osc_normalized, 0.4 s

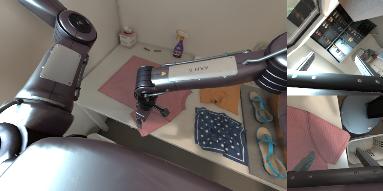R 349 97 109, 0 0 -100, -99 17 0, 110. L 159 497 714, -99 -7 -16, 15 -77 -62, 110. Base. Head 20 54. Camera 124 28 628, 55 20 -81, 34 -94 0

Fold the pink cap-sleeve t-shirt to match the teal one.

[0.002, 0.000, -0.001, 0.000, 0.000, 0.000, -1.00, 0.838, -0.454, 0.321, 0.610, 0.937, 0.193, -1.00, 0.000, 0.000, 0.000, 0.000, 0.000]
